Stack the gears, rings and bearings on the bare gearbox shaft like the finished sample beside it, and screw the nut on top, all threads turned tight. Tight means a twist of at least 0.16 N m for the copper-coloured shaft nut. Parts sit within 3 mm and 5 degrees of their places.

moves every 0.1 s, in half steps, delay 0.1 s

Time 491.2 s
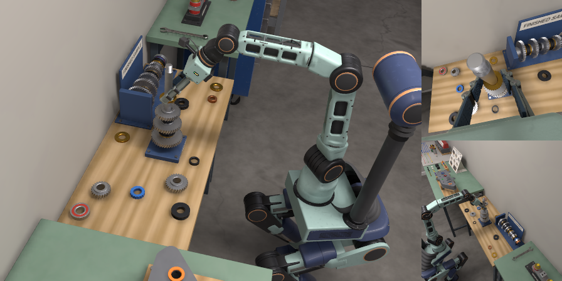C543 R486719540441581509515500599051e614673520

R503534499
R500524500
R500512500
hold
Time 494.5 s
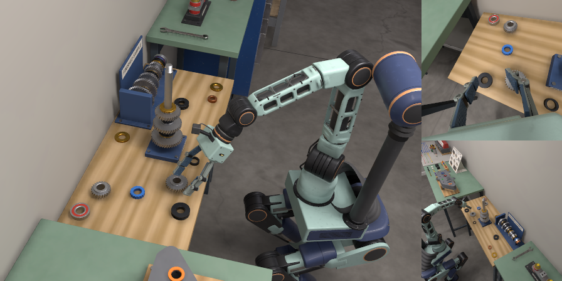C543 R503754477447581475457500591075e620673525

R497530465
R499524479
R502512492
R501504498
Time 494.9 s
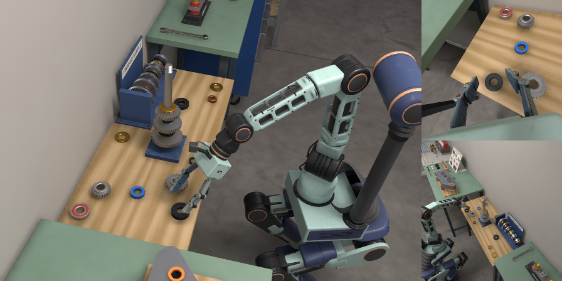C543 R503762469447581472454500589075e616673518

hold
hold
R500518500
R500536500
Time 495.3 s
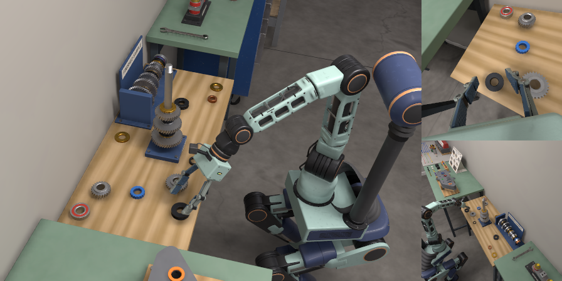C543 R503762469447580472454500589075e615673517

R499540502
R499536502
R500528500
R500518500
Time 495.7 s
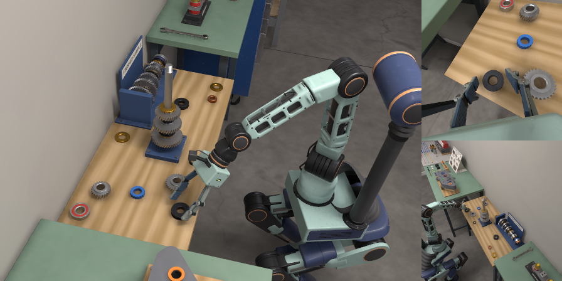C543 R503770469447580472454500589075e613673514

R500508500
hold
hold
R500500500501500498474
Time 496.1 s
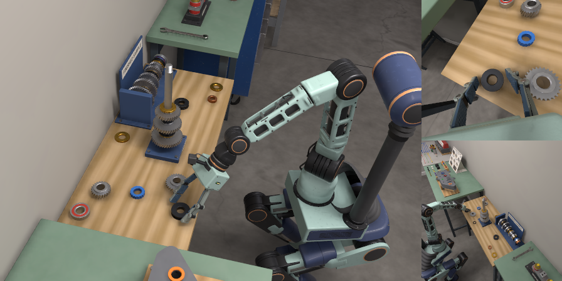C543 R503773469447580472454500589075e612673513

hold
hold
hold
hold
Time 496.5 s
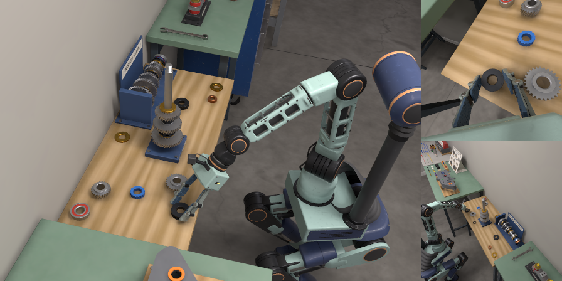C543 R503773469448581472454500589058e612673513

hold
R500498500
R498488504
R498472508
R497456516499502502500
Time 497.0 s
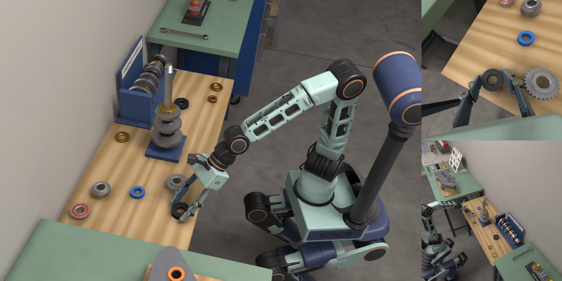C543 R502771469448581473454500589058e613673514

R495442524499504502500
R492426534500508500500
R490416540500512500500
R488408543500514500500e519500538
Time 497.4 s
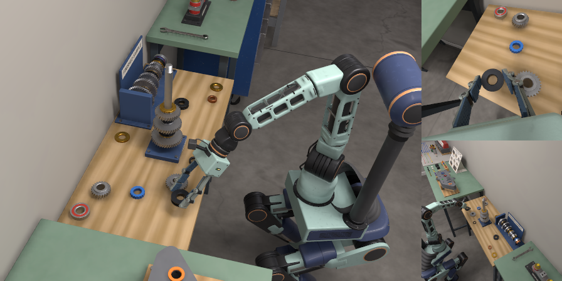C543 R501757475447581475458500591058e618673522

R489406546500516500500
R488404548500518500500
R486406547502518501500
R486404549502520501500
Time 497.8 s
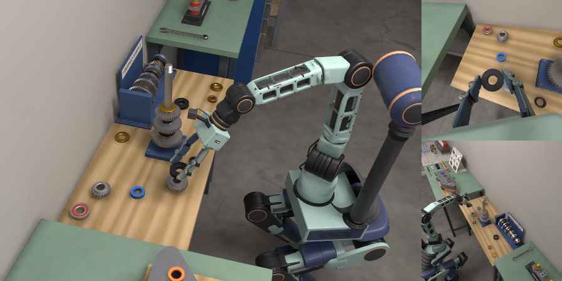C543 R499739484445581481468501595058e621673527

R487404549499520502500
R487408549499520502500
R486408551500520500500
R486410551500520500500
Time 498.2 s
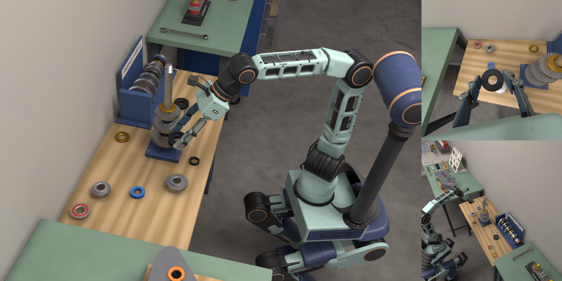C543 R497718495442581489482500598058e621673527

R485410555502520501500
R485410559501520503500
R484414561499520502500
R483420567502518501500
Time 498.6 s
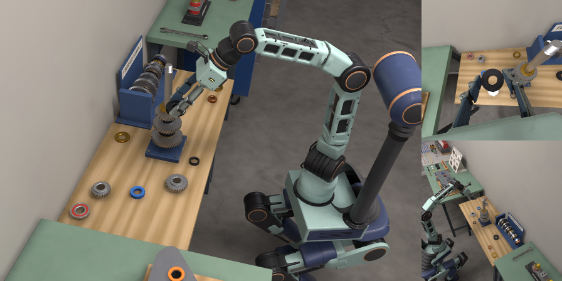C543 R494698508441581498498500600058e616673521

R481428571502516501500
R480444579501514503500
R479460585501512503500
R481478575502510501500
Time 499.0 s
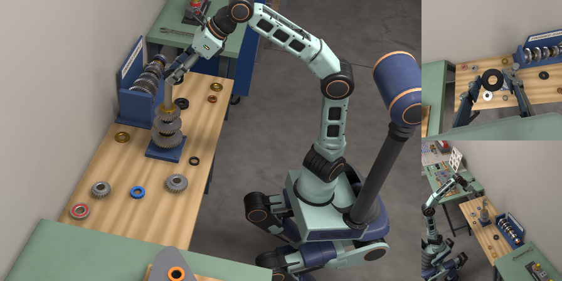C543 R490683524442581505510500600058e604674513

R483488563502508501500
R488500548e476508499
R494506531
R498504513
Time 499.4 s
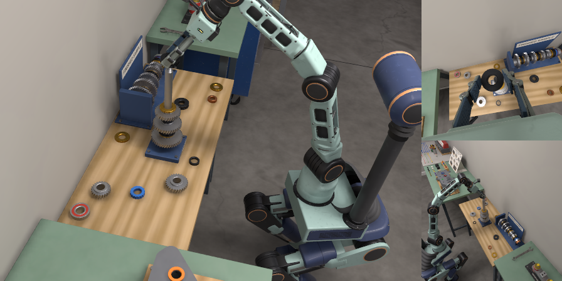C543 R487681538442581509515500599058e595677513

hold
R500500500
hold
hold
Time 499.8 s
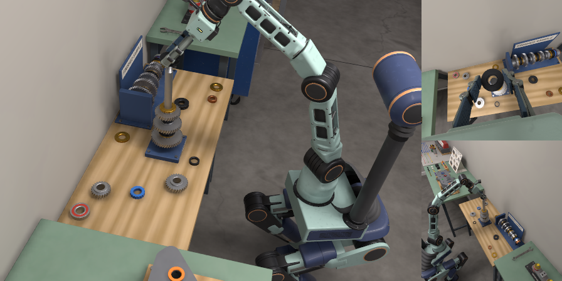C543 R486682540442581509515500599058e595677513

R501508498
R500518500
R500522500
R502522501
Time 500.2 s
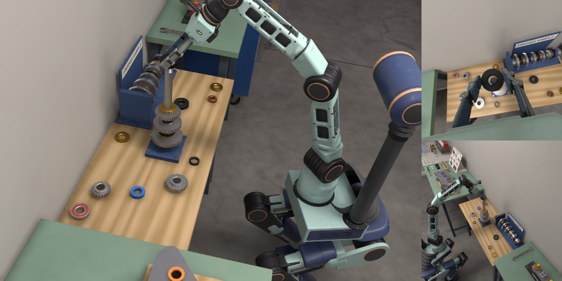C543 R486684540442581509515499599058e597676513

R503522499
R501522498
R500522500
R500524500
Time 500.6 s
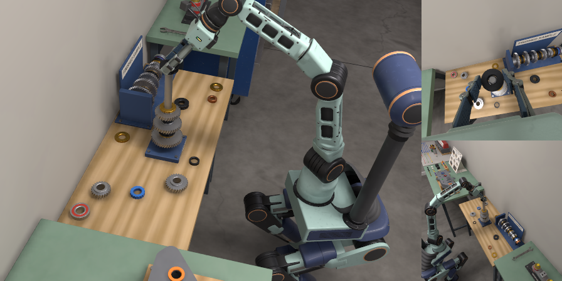C543 R486689540442581509515500599058e602675514

R502528501
R502534501
R500544500
R500556500498500499500
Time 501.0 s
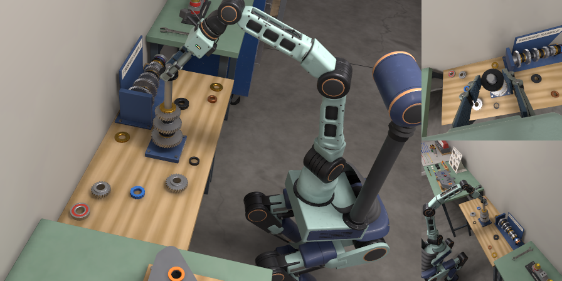C543 R486695540442581509515500599058e606674515

R501566498
R501572498
R502570501
R502564501
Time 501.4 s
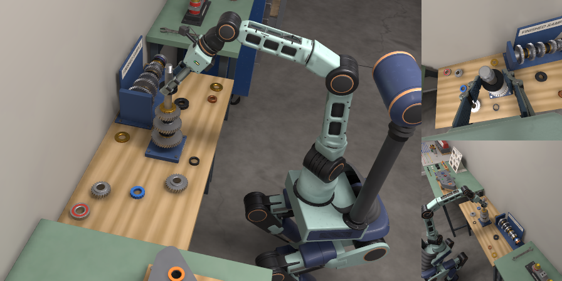C543 R486710540442581509515500599058e611673519

R503552499
R501542498
R502530501
R502522501
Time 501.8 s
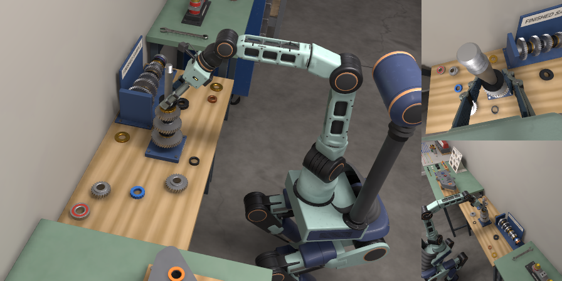C543 R486722540442581509515500599058e614673520

R502510501
hold
hold
R500504500500500500515
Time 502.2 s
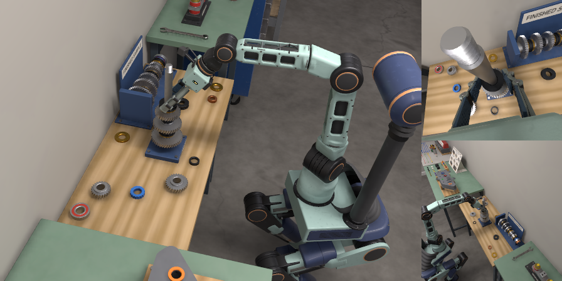C543 R486725540442581509515500599058e614673521

hold
hold
hold
R506492501
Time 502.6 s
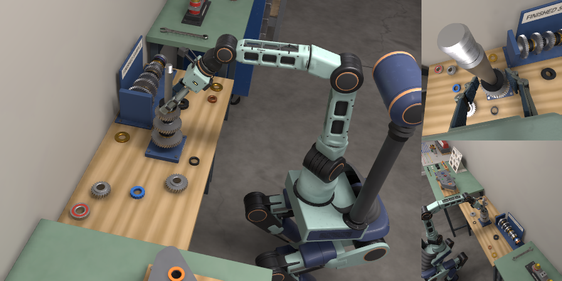C543 R486725540441581509515500599073e614673521

R517482502
R532474507500504500500
R547476514500508500500
R560486527500512500500e555504551
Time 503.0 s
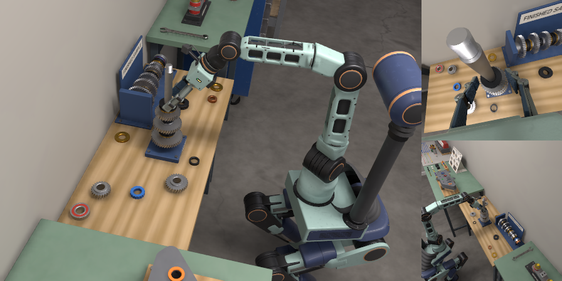C543 R490722540442581510517500599073e618673524

R570500545501518498500e563508553
R565514563501524498495
R558526579498528499500
R545534586498528499500
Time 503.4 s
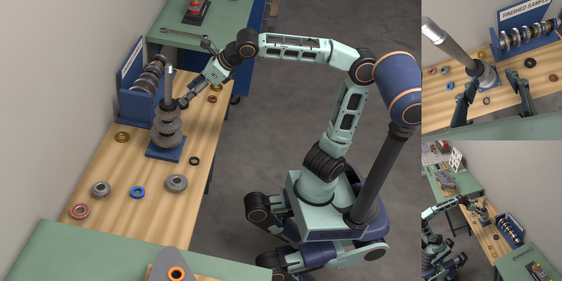C543 R504721550443580518529500596071e631674534

R536536591501530498500
R534538592501534498500
R531540593501536498500
R527540591500536500500
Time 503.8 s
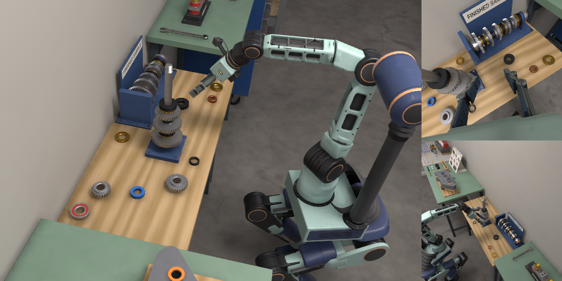C543 R513729569449581530551500586068e635675534

R526540593500536500500
R526540593503536499500
R525540592503536499500
R525542592500534500500
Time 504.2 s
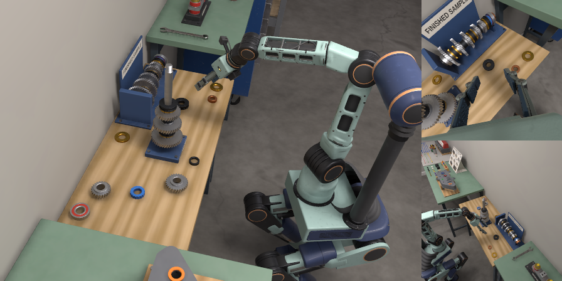C543 R519738590459581542572500570068e629673529

R525540592500532500500
R523540591503532499500
R521542590502530501500
R522542588502526501500
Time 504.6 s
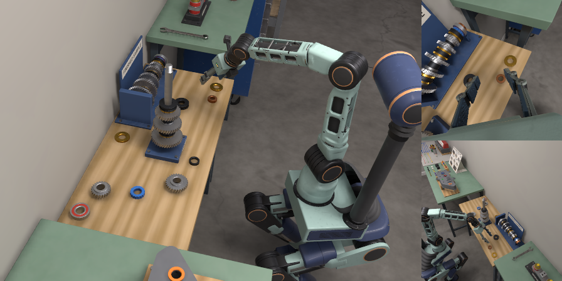C543 R524747610471581551587500549068e614673524

R520540583502522501500
R517538575502516501500e420520506
R515536561501512498500e437520512
R510528543e462514515
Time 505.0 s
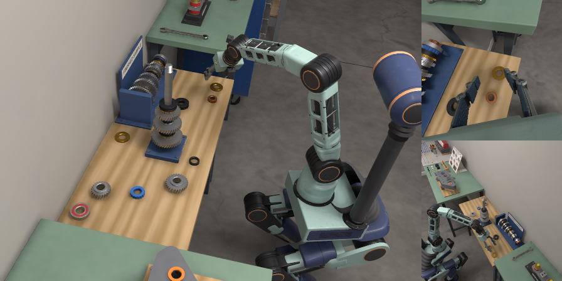C543 R529758630481581555595500533068e592678524

R505524527502502501500
R502516514
R502508505500500500500
hold
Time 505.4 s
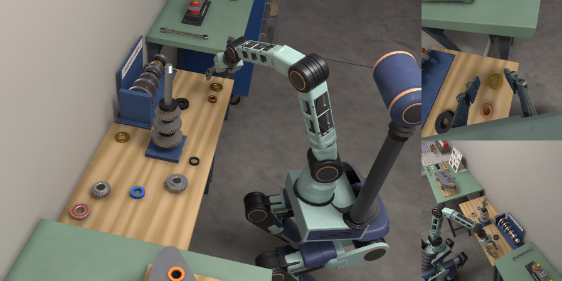C543 R530762636482581556595500531068e589679526

hold
R498518499
R500534500
R500540500
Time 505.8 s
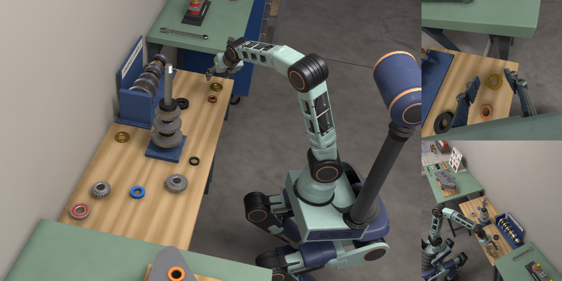C543 R531765636482581556595500531068e587680527

R500536500
R500528500
R500518500
R501508498
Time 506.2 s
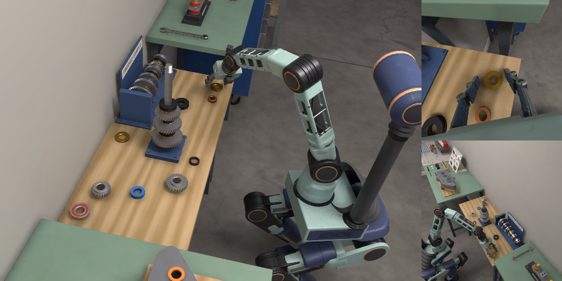C543 R531772636482581556595500531068e585681527

hold
R500500500
R500500500500500500474
hold
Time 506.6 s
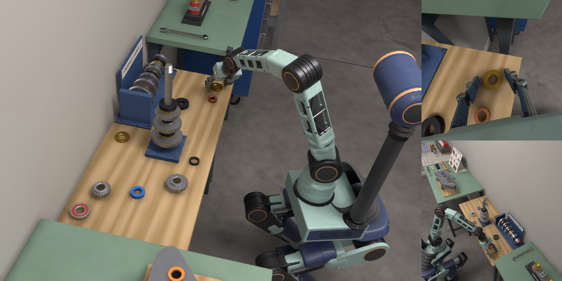C543 R531773636482581556595500531068e585681527

hold
hold
hold
hold
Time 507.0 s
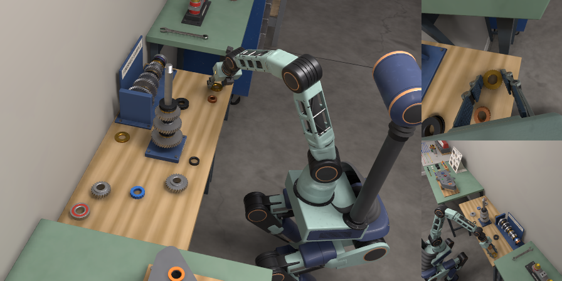C543 R531773636482581556595500531051e585681527

R500498500
R497488496
R495474491
R491462482500496500500
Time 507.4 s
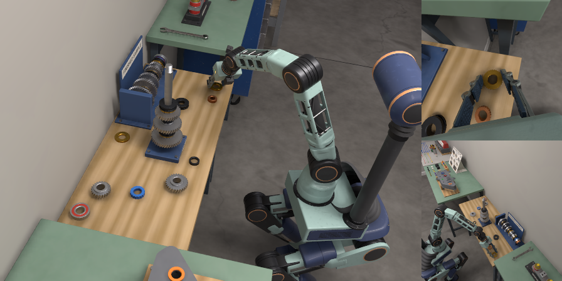C543 R530771635482581556595500531051e585681527

R486452473500492500500
R480438459500488500500
R475428450500484500500
R473424445500480500500
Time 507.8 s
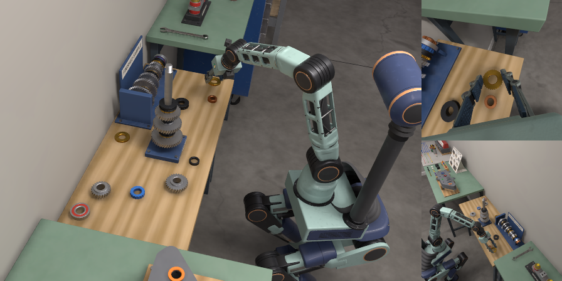C543 R527759628478581555593500538051e592677524

R470424441500478500500
R470422439500474500500
R469422436500472500500
R470424439499472502500
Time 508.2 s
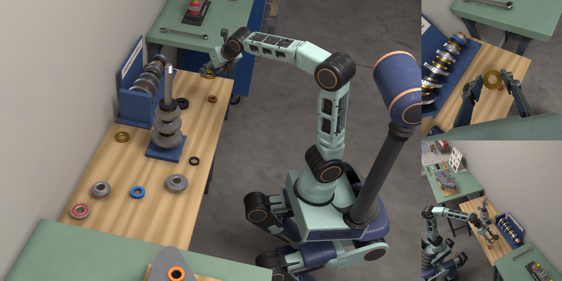C543 R520742615469581550585499553051e607674522

R467422435497468501500
R469426436498468499500
R467424435500468500500
R467426435500468500500
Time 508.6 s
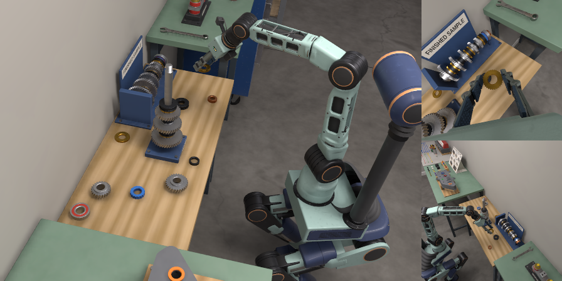C543 R513723599457581540568500574051e617673524

R467426435500468500500
R468426433500468500500
R468428433499470502500
R467426431499470502500
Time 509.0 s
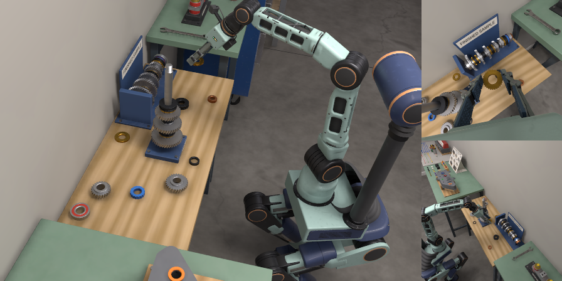C543 R506709586449581530550500586051e617673524

R466430433500472500500
R465430430500472500500
R466434428500474500500
R467438426499476502500
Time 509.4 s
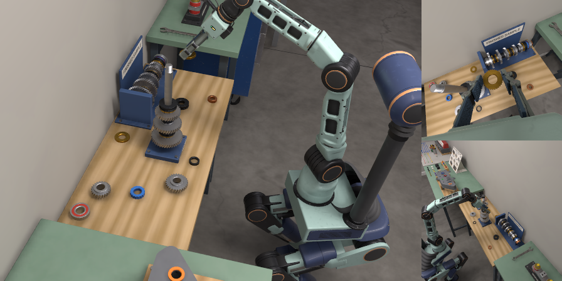C543 R498691568444581517529500596051e608673521

R463442420499480502500
R465458421500486500500
R467472420500488500500
R472484429
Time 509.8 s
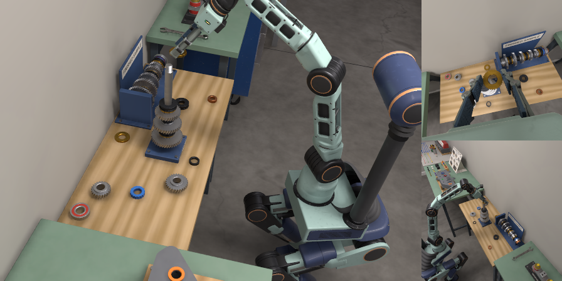C543 R491682553443581511517500598051e600675518

R477492442499498502500
R482500458
R488504470
R496502485
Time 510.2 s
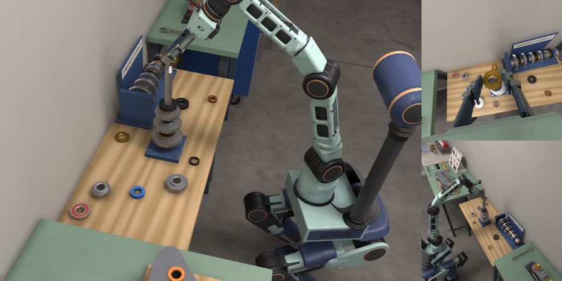C543 R487681541442581509516500599051e596676515

hold
R501500503
hold
hold
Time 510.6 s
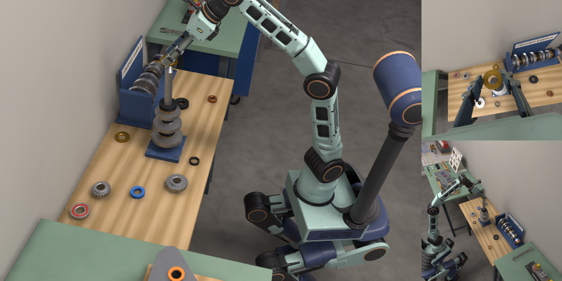C543 R486682540442581509515500599051e596676515

hold
R503508499
R503518499
R503522499
R501524498
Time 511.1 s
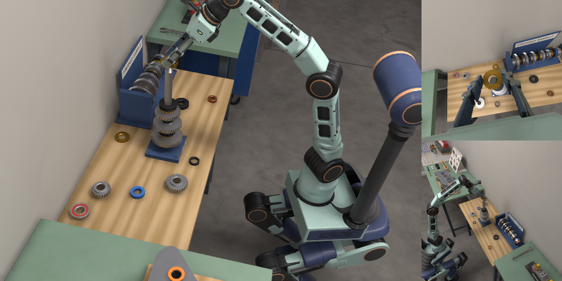C543 R487684540442581509515500599051e599675515

R502524501
R500524500
R500522500
R501526498
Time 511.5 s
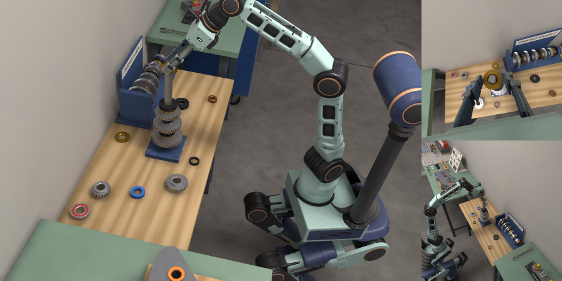C543 R487689540442581509516500599051e603674516

R500532500
R500540500
R500552500
R500564500
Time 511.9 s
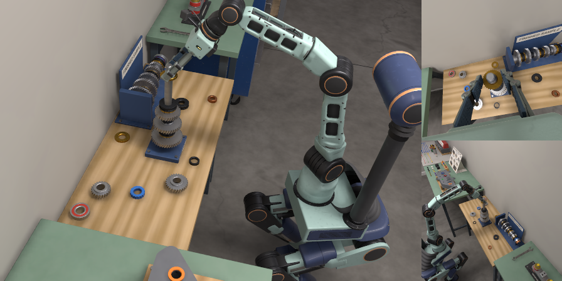C543 R487696540442581509515500599051e607674517

R500572500
R500576500
R501566498
R503552499
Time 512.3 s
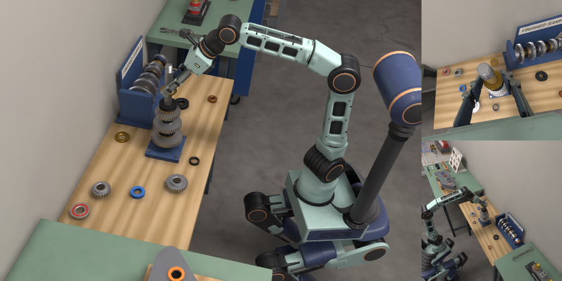C543 R486712540442581509516500599051e613673520

R502540501
R502526501
R500512500
R500504500
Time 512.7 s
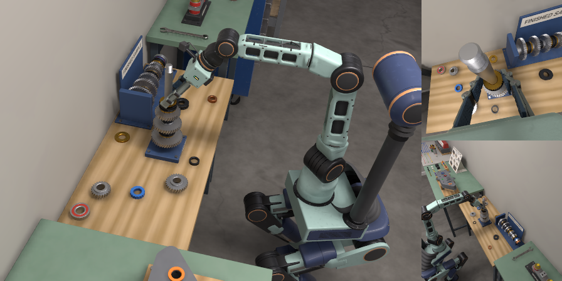C543 R487721540441580509515500599051e614673521

R500504500
hold
R500504500500500500515
hold
hold
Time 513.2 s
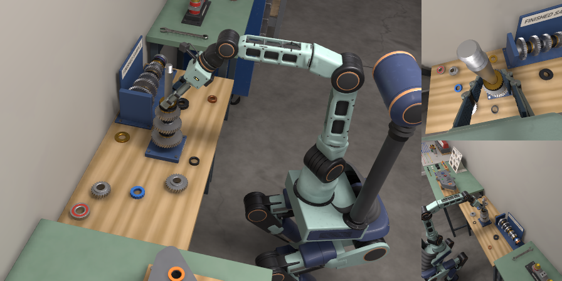C543 R487721540441580509515500599056e615673521

hold
R503498499500500500523
R511490496
R522484491
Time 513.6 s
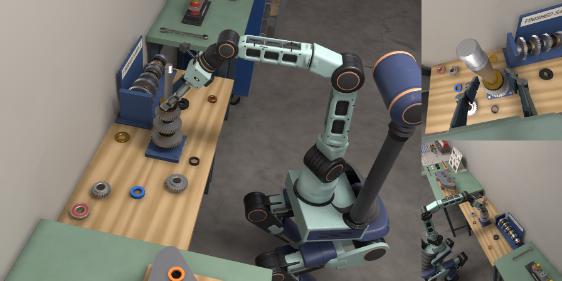C543 R488721539441580509515500599083e616673521

R538492481e541500531
R550506471
R557520461
R559534451
